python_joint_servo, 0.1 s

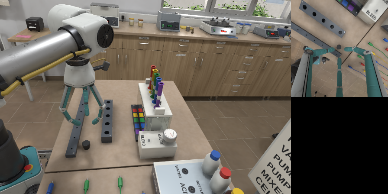R joints 101 100 -85 121 -85 97 -44, 337 -420 141, 3 3 -100, -40 -91 -4, 40, tips 0 -26 199, 23 13 200, -23 13 199. Torso joints 287. Base. Camera 213 -851 526, 54 64 -55, 80 -59 10
arm.servo_j([1.761, 1.737, -1.491, 2.113, -1.477, 1.693, -0.771])
arm.gripper.move(0.040)
arm.move_thumb(0.000, -0.026, 0.199)
arm.move_index(0.023, 0.013, 0.200)
arm.move_middle(-0.023, 0.013, 0.199)
torso.move(0.287)
base.move(0.000, 0.000, 0.000)

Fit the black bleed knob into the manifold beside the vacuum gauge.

arm.servo_j([1.676, 1.742, -1.593, 2.151, -1.566, 1.555, -1.043])
arm.move_thumb(0.000, -0.027, 0.199)
arm.move_index(0.022, 0.013, 0.199)
